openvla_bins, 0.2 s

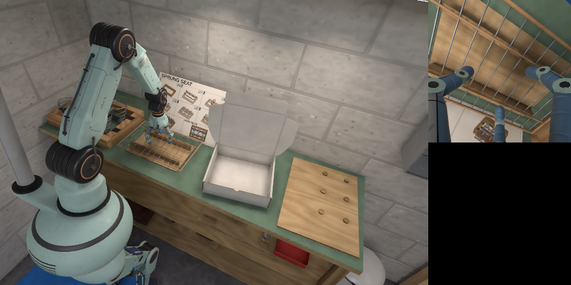R -270 -23 1264, -7 74 67, -91 -33 26, 91, tips 0 -53 147, 46 27 146, -46 27 147. Base. Camera 1715, 7 -74 -67

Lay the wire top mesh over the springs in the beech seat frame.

128 134 135 128 128 128 163 128 128 128 128 128 128 128 128 128 128 128 128
